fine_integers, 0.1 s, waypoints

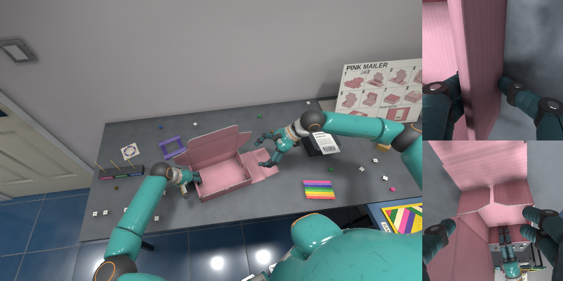R 475 -49 131, 16 55 -82, -97 23 -4, 76, tips 0 -52 146, 12 42 147, -12 40 147. L 508 232 28, 9 -41 -91, 5 91 -41, 8, tips 0 14 146, 12 -12 147, -12 -11 147. Base. Camera 147 251 848, 54 -16 -83, -36 -93 -5
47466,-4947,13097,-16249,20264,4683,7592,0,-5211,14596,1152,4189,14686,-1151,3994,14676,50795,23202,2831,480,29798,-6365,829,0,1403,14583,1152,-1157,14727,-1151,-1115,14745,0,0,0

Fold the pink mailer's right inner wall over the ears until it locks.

47373,-293,15715,-16019,20248,3683,6160,0,-3950,14596,1152,3789,14686,-1151,3772,14677,50793,25154,2801,480,29866,-6212,0,0,-1041,13151,1151,782,13696,-1152,916,13705,-1,-2,1
